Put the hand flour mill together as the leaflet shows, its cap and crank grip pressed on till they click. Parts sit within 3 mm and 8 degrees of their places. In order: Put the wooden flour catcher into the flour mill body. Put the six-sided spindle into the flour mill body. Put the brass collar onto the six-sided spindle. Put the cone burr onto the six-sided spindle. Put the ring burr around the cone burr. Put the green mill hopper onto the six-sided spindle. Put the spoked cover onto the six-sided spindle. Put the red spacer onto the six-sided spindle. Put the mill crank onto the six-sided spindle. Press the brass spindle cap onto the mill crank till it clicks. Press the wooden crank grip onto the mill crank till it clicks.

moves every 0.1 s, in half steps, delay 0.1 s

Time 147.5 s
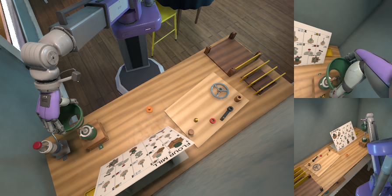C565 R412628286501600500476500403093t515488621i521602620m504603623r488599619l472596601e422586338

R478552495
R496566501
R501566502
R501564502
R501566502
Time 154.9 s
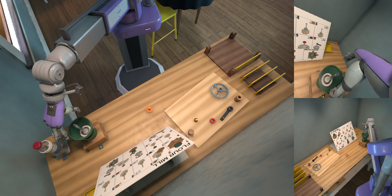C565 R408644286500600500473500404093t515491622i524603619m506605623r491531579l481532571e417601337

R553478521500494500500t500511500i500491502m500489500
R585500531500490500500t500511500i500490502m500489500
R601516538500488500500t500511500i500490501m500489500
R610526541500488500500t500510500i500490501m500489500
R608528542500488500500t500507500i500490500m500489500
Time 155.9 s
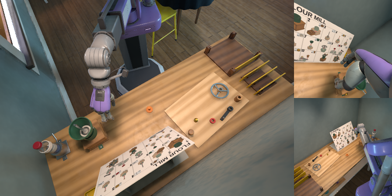C565 R450649301500600499489499401045t515517622i524577623m506577623r491531578l482532571e450606353

R606530540500488500500t500498500i500499500m500499500r500500499l501500500
R606530540500488500500t500501500m500501500
R606528540499488498500t500500501i500501500m500501500
R608528540501488498500t500501500i500501500m500502500r500500501
R608530540501488498500l500500501
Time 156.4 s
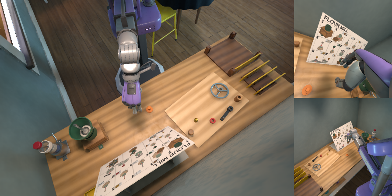C565 R477657310499600499499499400040t515519622i523574623m506574623r491531578l482532570e470612363

R606530540502486499500
R606528540500486500500
R606528540499488498500
R605528538499488498500
R605528538501488498500
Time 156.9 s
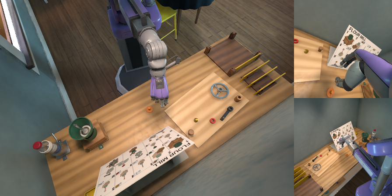C565 R507666321499600499511500401040t515520622i523574623m506575622r491531579l481532571e493620372

R608528540501488498500
R608530540499488498500
R606528540499488498500
R606528540500488500500
R606528540500488500500
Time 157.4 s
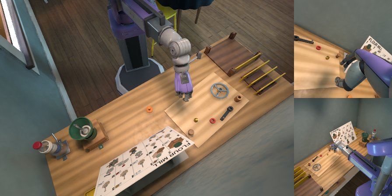C565 R532672330500600499520500402040t515520622i523575623m506575622r491531579l481532571e509625378

R605528538501486498500
R603528539501486498500
R606528540501488498500
R606528540499488498500
R606528540499488498500
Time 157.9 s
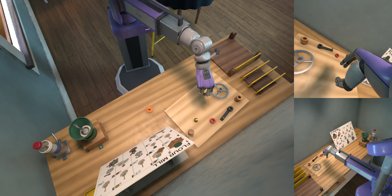C565 R559680339499600500530500405040t515520622i523575623m506575622r491531579l481532571e530631384

R603528539499488498500
R601532538500488500500
R592536534502490499500
R569540525501492498500
R535540514
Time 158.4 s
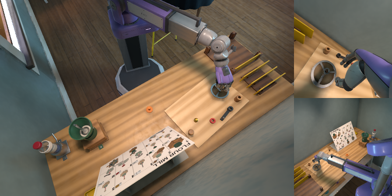C565 R587689349499600500540500408040t515520622i523575623m506575622r491531579l481532571e554640389

R508532506499498498500
R498514501
hold
hold
hold
hold
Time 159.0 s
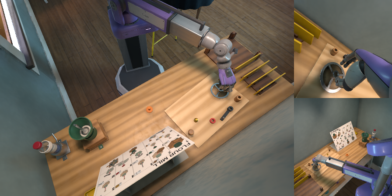C565 R590695350500600500541500409040t515520622i523575623m506575622r491531579l481532571e555644390

hold
R496498501
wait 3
R498510499
R498524499500498500500
R498534499
R498534501
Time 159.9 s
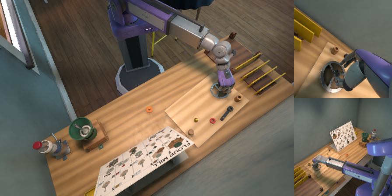C565 R589699350500600500542500409040t515520622i523575623m506575622r491531579l481532571e555647389

R496532501
R496526501
R498514501
hold
hold
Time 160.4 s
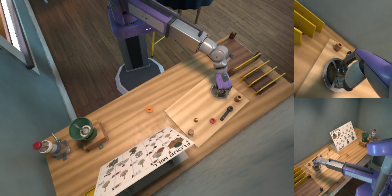C565 R589705350500600500542500409040t515520622i523575623m506575622r491531579l481532571e555652389

hold
Rt500503500i500498500m500497500
Rt500505500i500497500m500496500
Rm500496500
Rt499504500i500497500m500496500
Rt499503500m500496500
Rt500503500i500497500m500496500
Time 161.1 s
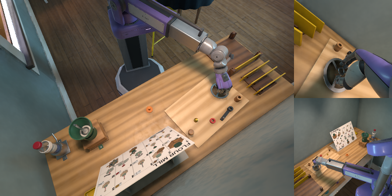C565 R589705350500600500542500409031t515525622i523571623m506570622r491531579l481532571e555652389

Rt500504500m500496500
Ri500497500m500496500
Rt500504500i500497500m500496500
Rt500504500m500496500
Rt500499500i500497500m500496500
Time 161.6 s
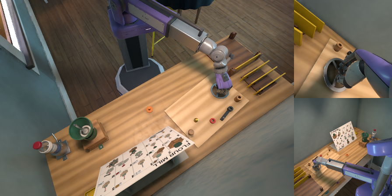C565 R589705350500600500542500409022t515529622i523567623m506564623r491531579l481532571e555652389

Ri500497500m500501500
hold
Ri500497500
Rt500504499i500501500m500498499r500500499
Rt501511497i500497499m500494498r500499497l501500498
Rt501514496i499495499m500492498r500499496l502499496
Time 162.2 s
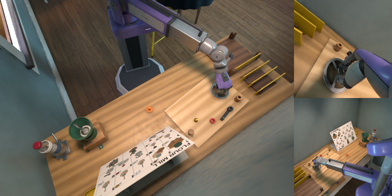C565 R589705350500600500542500409022t515528622i524564623m506564623r491531578l481532571e555652389

Rr500499496
Ri499493499r500499496l502500496
Rt501512496i499493498m500493497r500499496l502500496
Rr500499496
Rt501513496r500499496l501499496
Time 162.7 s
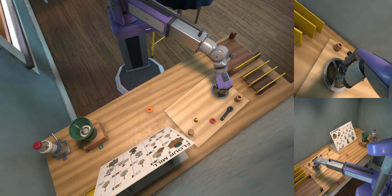C565 R589705350500600500542500409018t515530622i523564623m507562622r492530573l483531564e555652389

Rt501514496r500499496l500499496
R498494501r500499496
R498478501t501515495i499493498r500499496l500500497
R494458500m499493497r500499496
R478434493500502500500m499492497r500500496l501501498
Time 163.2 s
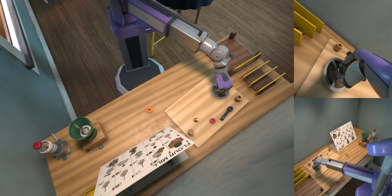C565 R589703350500600500542500409018t515530622i523564622m507562622r492528568l483530559e554649389

R457420486500506500500t502516495i499492499
R425430476500510500500t502517494i499492498r500500497
R403448468500514500500i499491498r500501497
R389460463500516500500t502516494m500491496
R389464463500516500500
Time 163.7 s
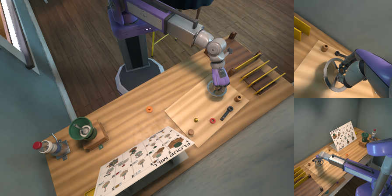C565 R576688345500600500536500407017t515531622i524564623m506562622r492528565l484531557e544638387

R388464461500516500500
R386464460501518502500
R386464462501518502500
R388462461498516501500
R389464463498516501500
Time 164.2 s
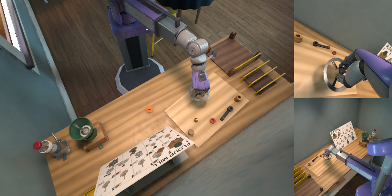C565 R549680336500600500522500403017t515531622i524564623m507562622r492529564l484531556e523631382

R388464461501518502500
R388464461501518502500
R388462461501516502500
R389462463498516501500
R389464463498516501500
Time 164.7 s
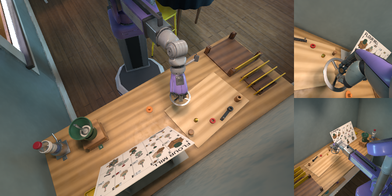C565 R521671326500600500508500400017t515531622i524564623m507562622r492529564l484531556e503624375

R386464462500516500500
R386464462501516502500
R386464462499518502500
R389464463499518502500
R389464463501516502500
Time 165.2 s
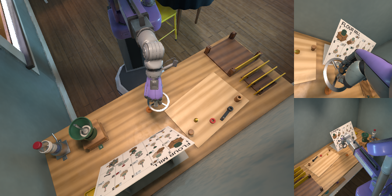C565 R493663317501600500494500400017t515531622i524564623m507562622r492529564l484531556e483617368

R388462461500516500500
R388462461500516500500
R388464461499518502500
R389464463499518502500
R389464463498518501500
